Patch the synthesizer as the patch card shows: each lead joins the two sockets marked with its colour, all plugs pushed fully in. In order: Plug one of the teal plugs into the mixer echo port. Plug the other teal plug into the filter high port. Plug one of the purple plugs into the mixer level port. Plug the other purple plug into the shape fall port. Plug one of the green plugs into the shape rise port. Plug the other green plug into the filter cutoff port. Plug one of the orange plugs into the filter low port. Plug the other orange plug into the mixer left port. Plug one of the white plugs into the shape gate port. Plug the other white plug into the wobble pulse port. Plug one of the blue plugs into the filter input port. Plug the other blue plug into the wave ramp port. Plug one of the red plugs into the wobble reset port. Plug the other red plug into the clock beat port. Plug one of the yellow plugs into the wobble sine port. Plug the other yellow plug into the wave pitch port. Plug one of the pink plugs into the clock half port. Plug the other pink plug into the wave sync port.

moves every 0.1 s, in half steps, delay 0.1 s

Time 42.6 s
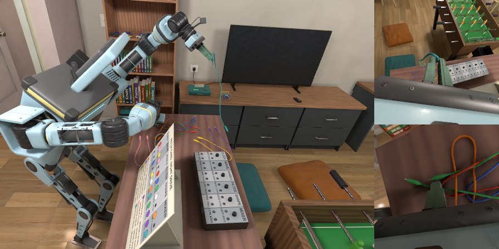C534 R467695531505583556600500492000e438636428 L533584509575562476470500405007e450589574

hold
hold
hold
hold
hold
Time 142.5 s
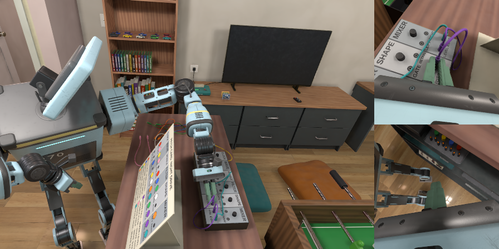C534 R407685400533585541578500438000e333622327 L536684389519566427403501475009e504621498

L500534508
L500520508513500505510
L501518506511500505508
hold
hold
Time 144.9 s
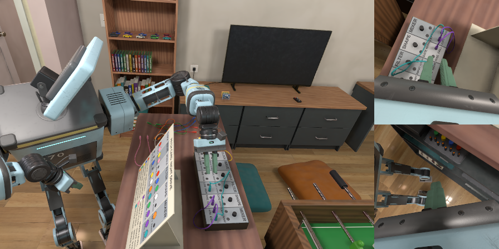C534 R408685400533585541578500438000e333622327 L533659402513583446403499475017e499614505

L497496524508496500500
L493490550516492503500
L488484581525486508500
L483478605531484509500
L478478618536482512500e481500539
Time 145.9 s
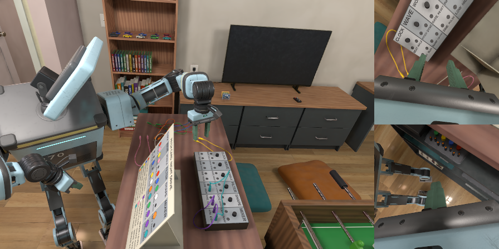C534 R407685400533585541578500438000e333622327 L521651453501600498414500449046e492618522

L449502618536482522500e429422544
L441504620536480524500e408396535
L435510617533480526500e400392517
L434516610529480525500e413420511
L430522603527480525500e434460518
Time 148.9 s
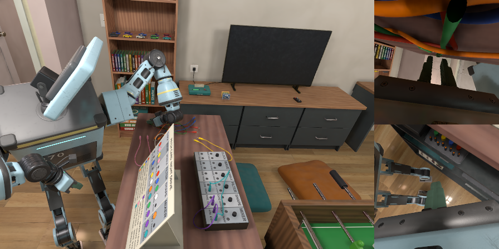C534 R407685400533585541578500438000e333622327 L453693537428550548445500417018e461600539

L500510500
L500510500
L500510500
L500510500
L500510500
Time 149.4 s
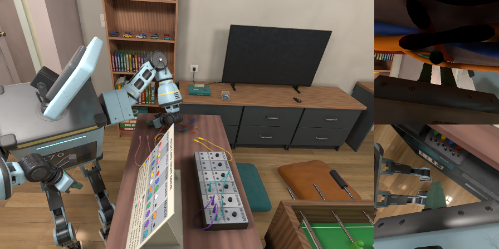C534 R407685400533585541578500438000e333622327 L452696537428550548444500417018e464602539

L500500500
hold
hold
hold
hold
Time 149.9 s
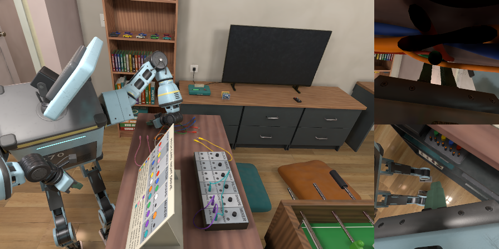C534 R407685400533585541578500438000e333622327 L452696537428550548444500417018e464602539

hold
L500500500500500500482
hold
hold
hold
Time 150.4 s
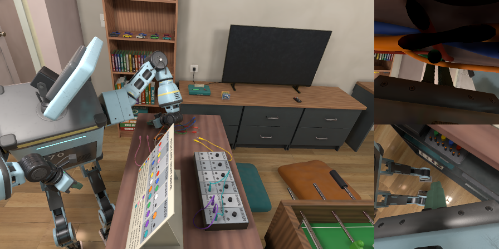C534 R407685400533585541578500438000e333622327 L452696537428550548444500417008e464602539

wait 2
L509490496498500498500
L519478490497498493500
L529466480494498490500
L537456471490500488500
L542452466489500483500e460478503
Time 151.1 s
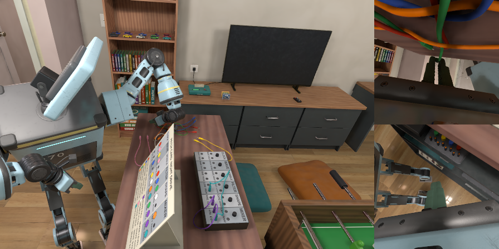C534 R407685400533585541578500438000e333622327 L458690534431556546445500417008e460599539

L541452462487502483500e460484505
L542454458486504480500e464486504
L543456456486504479500e469488503
L541456454484504478500e472492504
L541456452484506478500e476496505
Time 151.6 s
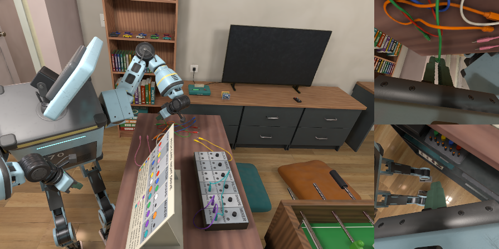C534 R407685400533585541578500438000e333622327 L470677522445573540442501418008e450594540

L547456455484506478500e480500506
L550456460482506478500e488518516
L554456467482506478500e494532527
L559458474482506478500e502526519
L563458483484506480500e504514509
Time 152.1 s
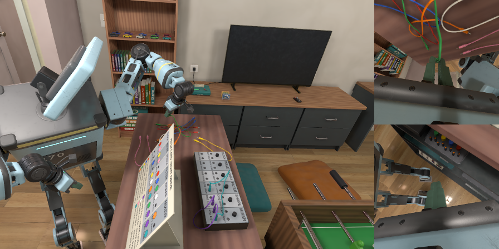C534 R407685400533585541578500438000e333622327 L485663510466590528437500422008e446598544

L566458488484506480500
L567458494484506482500
L568458499484504482500
L568460499484504482500
L568460499485506482500
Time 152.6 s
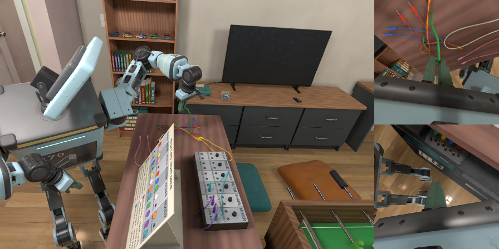C534 R407685400533585541578500438000e333622327 L502653509482597516434500425008e448600545

L562462499487506483500
L556466498487504485500
L543474499490502488500
L531482499494502490500
L515490499497502495500
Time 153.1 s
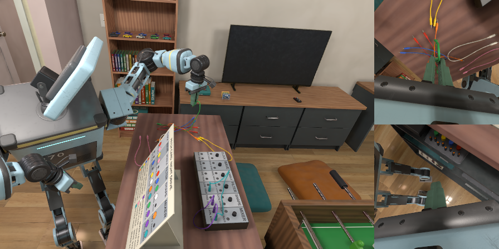C534 R408685400533585541578500438000e333622327 L517643508496600504431501428008e453602544

hold
L500500500
hold
L502500500498500500500
L511490496496502499500
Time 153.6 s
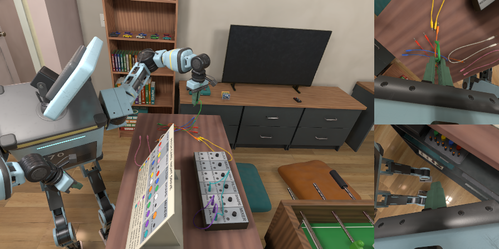C534 R407685400533585541578500438000e333622327 L518643508497600504430501428008e454602544

L520480492495502497500
L532470487493504492500
L540460484490508490500
L547452484490508490500
L549450482490508490500
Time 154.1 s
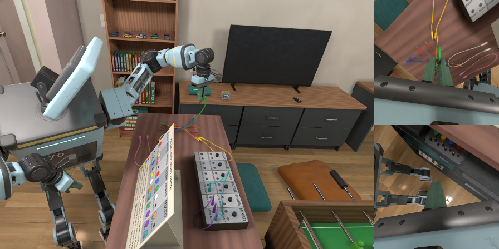C534 R407685400533585541578500438000e333622327 L527633505503600496427500432008e460602541

L551450481488508489500
L549450480486508489500
L544446479486508489500
L537442480487510487500
L529438480487510487500
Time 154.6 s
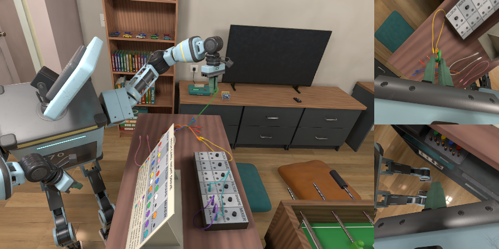C534 R408685400533585541578500438000e333622327 L539620500512598484422499438008e468601536

L519434480486510489500
L509430479486512489500
L498430481486514491500e499476477
L489430483486514491500e494476482
L483432484486512491500e493480484
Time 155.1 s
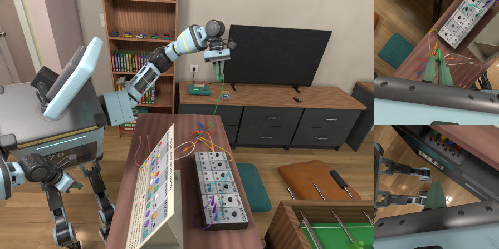C534 R407685400533585541578500438000e333622327 L542600494519593468414500448008e471594528

L483438484485512493500e495482485
L485446484487512493500
L488456489491508494500
L491470494495504497500
L497484497496502499500
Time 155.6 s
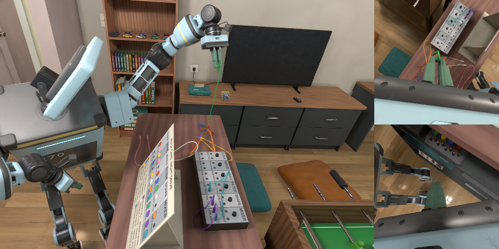C534 R407685400533585541578500438000e333622327 L538586491521588457410500456008e470590524

L500496498498502500500
hold
L500500500
hold
hold
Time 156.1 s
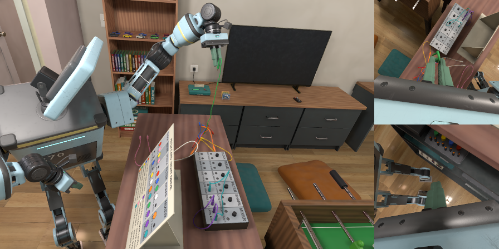C534 R408685400533585541578500438000e333622327 L538586491521588456410500457008e470590524

L496498507498498500500
L492494517
L488492528497496497500
L482490535497494497500
L479488538496494499500
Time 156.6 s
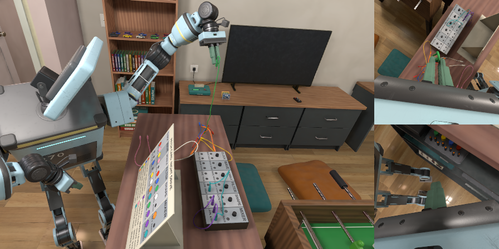C534 R408685400533585541578500438000e333622327 L536584495523586455411500454008e469591526

L479486538496494499500
L477486538495494497500
L473488537495494497500
L471488537495494497500e473504521
L470488534497494497500
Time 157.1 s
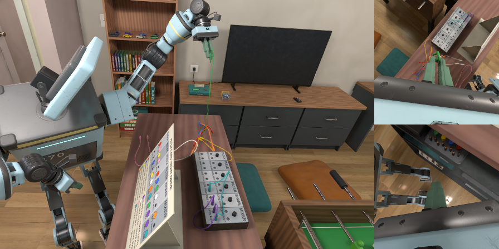C534 R408685400533585541578500438000e333622327 L529581505528584453414500449008e464593532

L467486529497494497500
L465486527497496497500
L463488527495496497500
L462490524495494497500
L460490522496494499500
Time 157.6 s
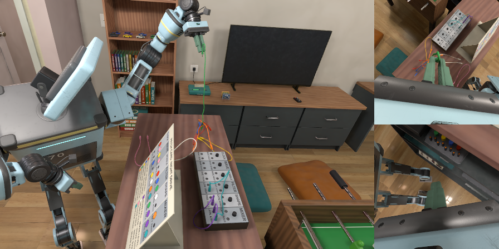C534 R408685400533585541578500438000e333622327 L520577513533581451417500445008e456595537

L459488520496496499500
L459488518497496497500e464504516
L459490518497496497500e459504518
L460490516497496497500e464504515
L466492515497496497500e469504511
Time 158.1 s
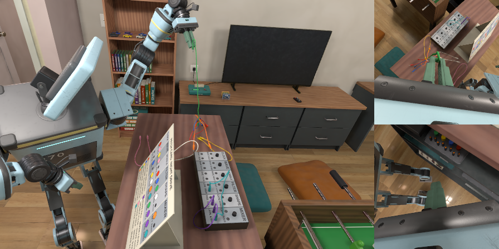C534 R407685400533585541578500438000e333622327 L509574519537578450419500441008e447596543

L475494511496496499500
L482496508498498500500
L491498504
hold
hold
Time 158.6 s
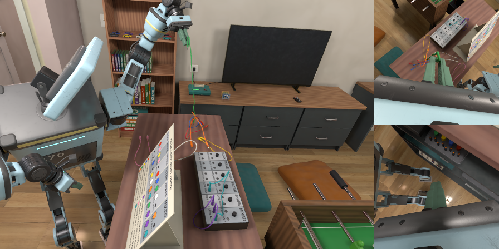C534 R407685400533585541578500438000e333622327 L503573521539577449420500439008e442597545

hold
hold
hold
hold
hold
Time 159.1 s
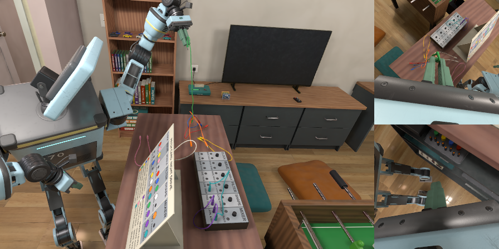C534 R407685400533585541578500438000e333622327 L503573521539577449421500439008e442597545

hold
hold
hold
hold
hold
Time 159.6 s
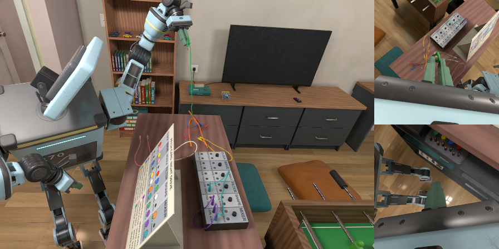C534 R407685400533585541578500438000e333622327 L504573521539577449420500439008e442597545

hold
hold
hold
hold
hold
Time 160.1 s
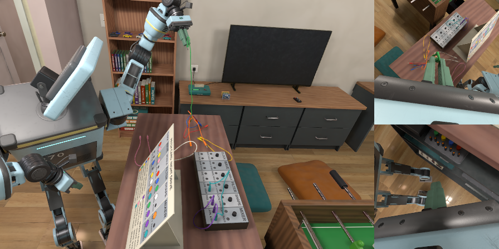C534 R407685400533585541578500438000e333622327 L504573521539577449420500439008e442597545

hold
hold
hold
L498492500497500497500
L496484499492500492500
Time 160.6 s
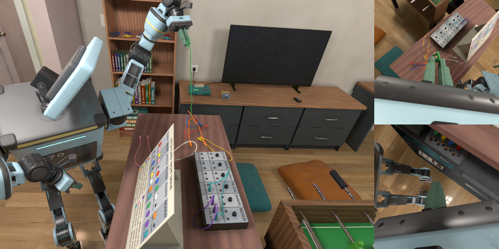C534 R407685400533585541578500438000e333622327 L504573521539577449420500439008e442597545

L494476501488500489500e505512505
L492470500484500488500
L494466501482500488500
L492464500481500485500
L492464500481500485500e505512507
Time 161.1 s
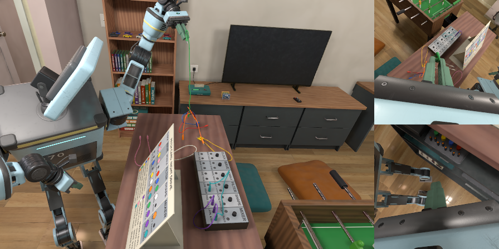C534 R408685400533585541578500438000e333622327 L502565521546565439421500439008e442599546

L492464500481500485500e513514507
L492464500481500485500
L492464500481500485500
L492464500483500486500
L492470500484500488500
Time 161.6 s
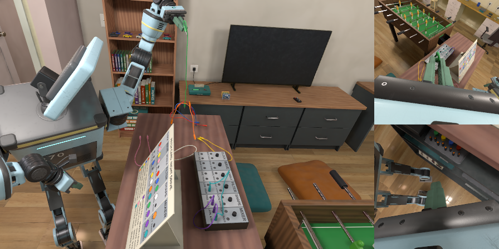C534 R408685400533585541578500438000e333622327 L499555521554546429421500439008e443602547

L494478501488500491500
L496484501492500492500
L498490500
hold
hold
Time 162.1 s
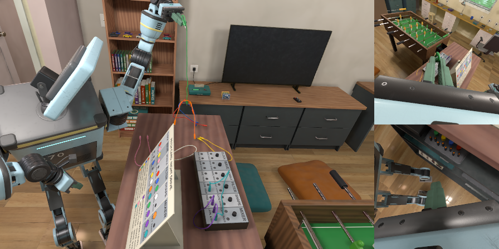C534 R407685400533585541578500438000e333622327 L498550521557536426421500439008e443603548

hold
hold
hold
hold
hold
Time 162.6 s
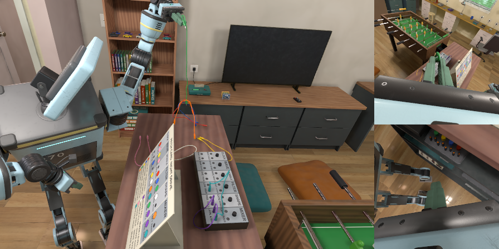C534 R407685400533585541578500438000e333622327 L498550521557536426421500439008e443603548

hold
hold
L502548502
L502578502
L502518502
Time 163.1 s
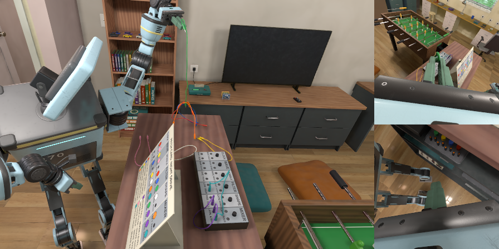C534 R407685400533585541578500438000e333622327 L498557521557536426421500439008e444608550

L500448500
L497486493
L499550496
L503512505
L501442504
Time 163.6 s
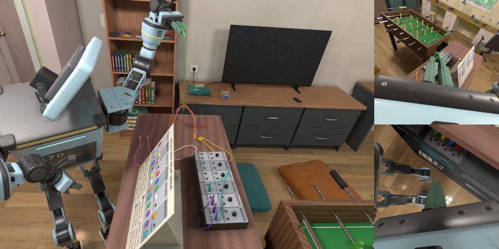C534 R407685400533585541578500438000e333622327 L498560521557536426421500439008e445613552

L495440493
L495476493
hold
hold
hold
